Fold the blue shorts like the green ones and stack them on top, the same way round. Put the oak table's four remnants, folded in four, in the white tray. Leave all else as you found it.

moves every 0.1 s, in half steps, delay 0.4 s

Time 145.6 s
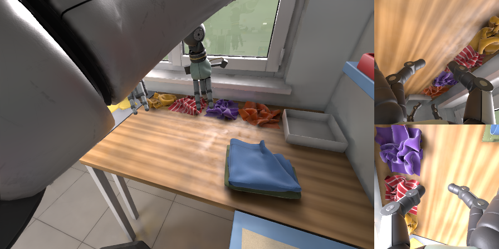C535 R514574415519597515489517402039t500470645i523603629m500528646r477603629e511486330 L451574415525595518491483598040t500530645i523398630m500473647r477399631e365489418

B520478549
B515483539
B510488527
B506493515
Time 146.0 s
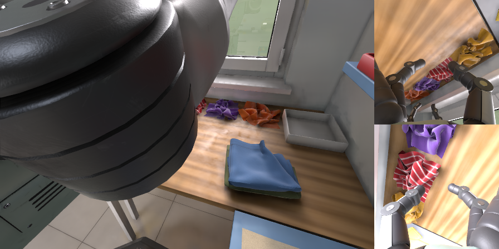C535 R501574439515597519512517402039t500470645i523603629m500528646r477603629e518486359 L439574425520595523469483594040t500530645i523398630m500473647r477399631e354489407

hold
hold
hold
hold
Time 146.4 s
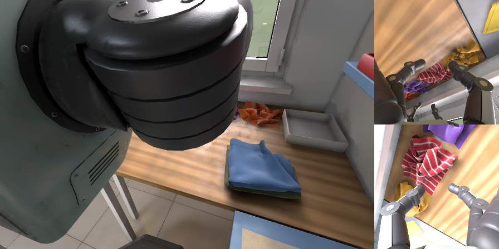C535 R494574447514597520520517404039t500470645i523603629m500528646r477603629e518486368 L435574428518595525461483591040t500530645i523398630m500473647r477399631e351489403

hold
hold
hold
hold
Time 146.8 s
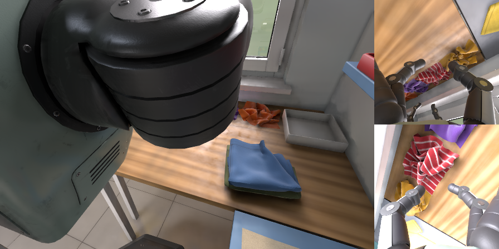C535 R494574447514597520521517404039t500470645i523603629m500528646r477603629e518486369 L434574428518595525461483591040t500530645i523398630m500473647r477399631e350489402

B503499498
B511495491
B519491484
B522490481
B517493486
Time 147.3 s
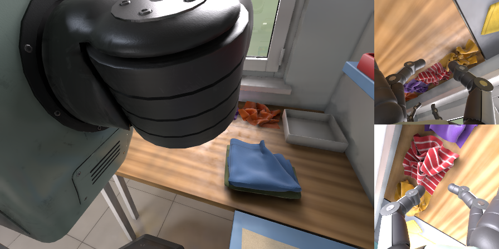C535 R494574447514597520521517404039t500470645i523603629m500528646r477603629e518486369 L434574428518595525461483591040t500530645i523398630m500473647r477399631e351489402

hold
hold
hold
hold
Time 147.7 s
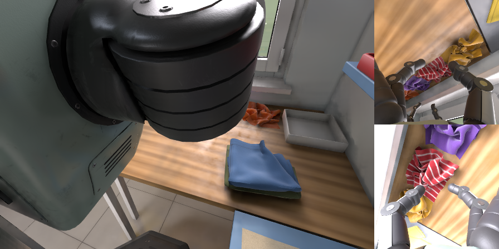C535 R505574450514597520517517403039t500470645i523603629m500528646r477603629e526486371 L445574434519595524465483592040t500530645i523398630m500473647r477399631e361489411

hold
hold
hold
hold
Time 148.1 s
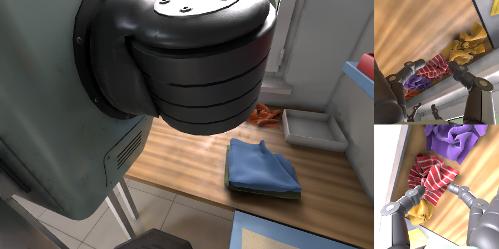C535 R507573450515597520516518403039t500470645i523603629m500528646r477603629e529485372 L446574434519595525466483592040t500530645i523398629m500473647r477399631e362489413

hold
hold
R503504494500504503500t500503500m500497500 L508504506499506501500t500497500m500503500r500498498
R504512490497510506500t500504499i500499501m500495499e500504500 L517510514497514503500m500505499
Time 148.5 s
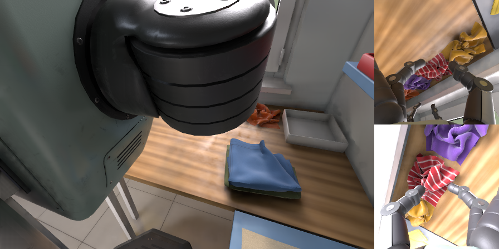C535 R508575451514597519516517403039t500470645i523603629m500528646r477603629e528486372 L448575435519595524466484592040t500530645i523398630m500473647r477399631e362489413

R506518483496516510500t500512497i500495504m500483495r500497502e503502500 L526516523494524506500t500489497i500502502m500517495r500501500
R506520477496520513500t500502500i500501500m500499500r500499500 L531520528493528507500t500498500i500500499m500501500r500498498
R507522476494522514500t500506499i500499501m500492499r500499501 L534522531493530507500t500494499i500501500m500507499r500498498
R508524475492522514500t500496501i500503498m500507502r500502498 L534522531493532507500t500503501i500499499m500493502
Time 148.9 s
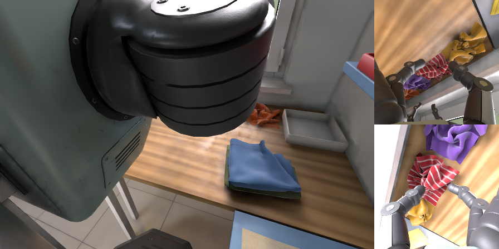C535 R507574451514597519515517403038t500471645i523603629m500527646r477603629e529486372 L447575435519595524467484593039t500529645i523398630m500473647r477399631e363489413

R507524476493522513500m500506502 L534522531493532507500r500496496
R506524477494522514500t500496501i500501499 L533522532496530507500t500503501i500497498
R507522476494522514500m500503501r500504497 L531522531496530507500i500496496m500497501
R507522476494522514500r500504496 L533522530493532507500i500498498
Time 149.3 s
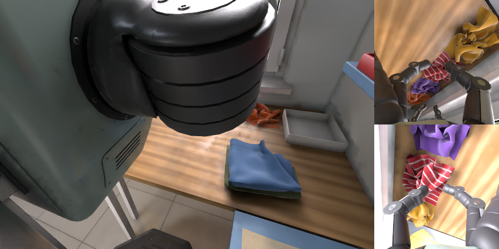C535 R508579447508599514499514401024t500477644i523601630m500519645r477601630e532487371 L454579441519597515487488598025t500524644i523400632m500481645r477402633e370491416

R506522477494522514500 L534522531493532507500r500496496
R506524477493522513500r500504497 L533522530493530507500
R504518482496516510500 L526518523494524506500
R504512484497512508500r500503497 L518510518499516504500
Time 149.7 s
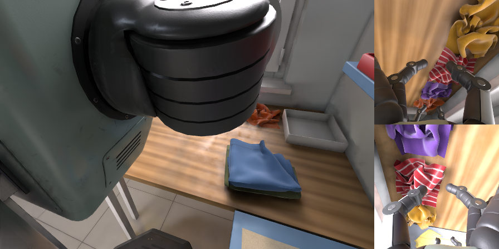C535 R510585442500600508481508402032t500474645i523602629m500524647r477599632e537492370 L461585449516599506511493599032t500526645i523399631m500476646r477402633e383493418

R501504490r500501499 L509502508501508501500r500496496
hold
L497500497500500500500
hold
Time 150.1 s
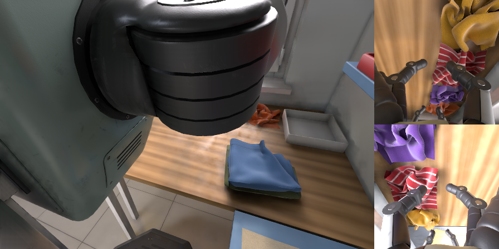C535 R511590438492600504466501406033t500474645i523603629m500524647r477602630e543497368 L467590455511599497533500594033t500526645i523398629m500476647r477402633e399495419

Lr500496496
hold
hold
R496516501
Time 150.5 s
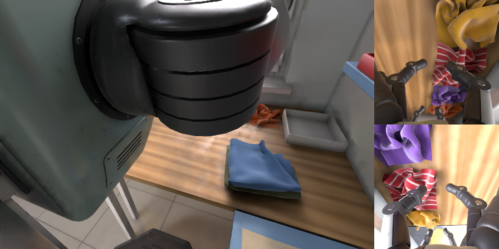C535 R511590437490599504464500407033t500474645i523603629m500524647r477603629e544498367 L469590456510599496537500593033t500526645i523398629m500476647r477403634e403495418

R496536507 Lr500496497
R494556511
R494564514
R493558510 Lr500496496
R497544506
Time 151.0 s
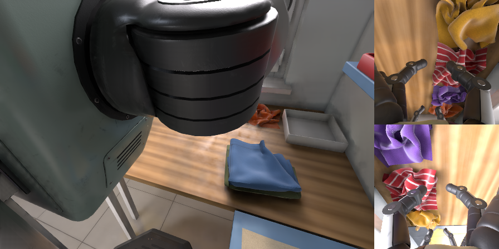C535 R511592437490599504464500407033t500474645i523603629m500524647r477603629e544499368 L469591456510599496537500593033t500526645i523398629m500476647r477403634e403495418

R499536501 Lr500496497
R500532500 Lr500498498
R500526500 Lr500497497
R500518500
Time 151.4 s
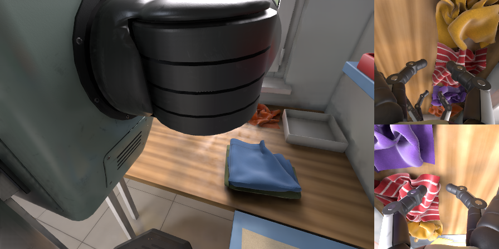C535 R509606440490599504464500407033t500474645i523603629m500524647r477603629e538508371 L469591456510599496537500593033t500526645i523398629m500476647r477400632e403495418

R500510500
R500504497
hold
hold
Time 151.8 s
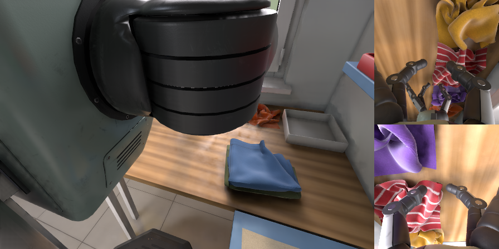C535 R509612441490599504464500407033t500474645i523603629m500524647r477603629e537511372 L469591456510599496537500593033t500526645i523398629m500476647r477399630e403495418

hold
Rt500503500m500496500
R500500497t500505500m500495500
Rm500495500
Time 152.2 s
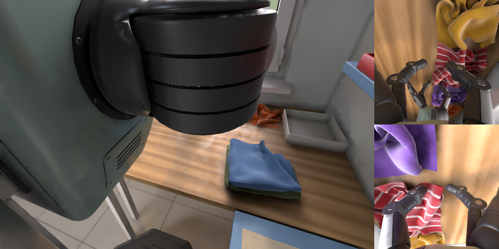C535 R509614441490599504464500407033t500474645i523603629m500524647r477603629e537512372 L469591456510599496537500593033t500526645i523398629m500476647r477397629e403495418

Rt500505500m500494500
Rt500504500m500495500
Rt500504500m500494500
Rt500504500m500494500
R500500497t500504500m500494500
